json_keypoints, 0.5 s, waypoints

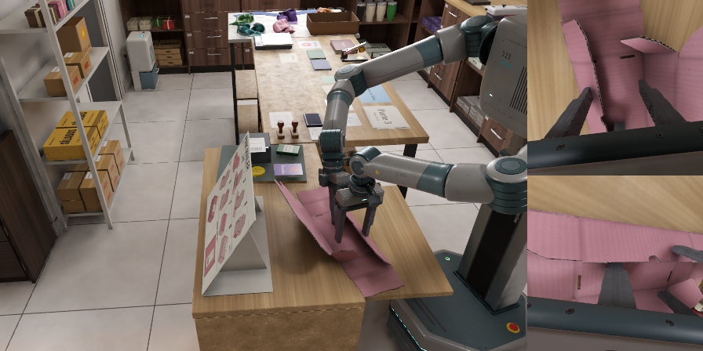R 655 -32 16, 6 38 -92, -1 92 38, 0. L 657 69 47, 4 -1 -100, 100 0 4, 81. Base. Camera 1200 866 938, -26 -77 -58, -94 33 -1
{"right": {"points": [648.1, -77.8, 126.3, 654.8, -41.4, 11.7, 654.5, -22.9, 19.3]}, "left": {"points": [652.1, 70.1, 166.7, 707.3, 69.5, 48.8, 606.5, 69.0, 44.8]}, "base": [0.0, 0.0, 0.000]}

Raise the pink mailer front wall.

{"right": {"points": [646.3, -76.8, 110.4, 652.1, -41.8, -4.7, 651.8, -23.1, 2.8]}, "left": {"points": [598.5, 87.6, 194.5, 650.8, 87.9, 77.3, 560.2, 87.4, 72.1]}, "base": [-0.1, 0.1, 0.001]}
